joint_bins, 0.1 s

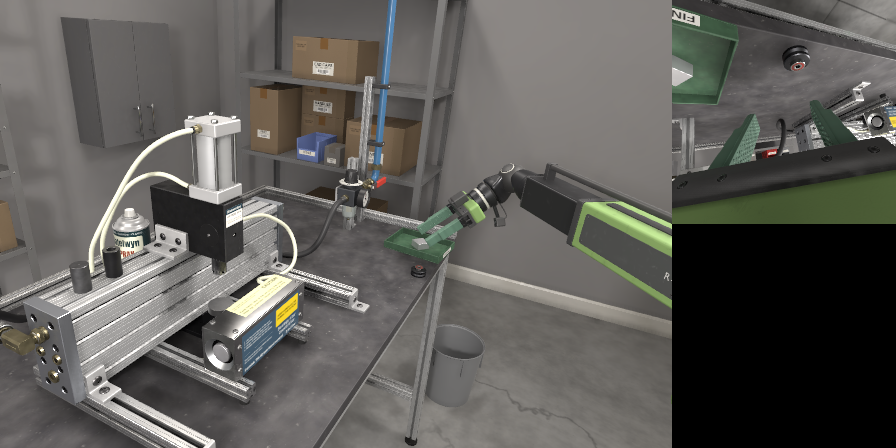R joints 51 161 51 -84 -85, 650 -420 101, 66 42 -62, -53 85 0, 68. Torso joints 620. Camera 392 679 574, 40 -83 -39, -89 -45 6

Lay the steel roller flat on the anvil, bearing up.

128 120 129 131 130 158 128
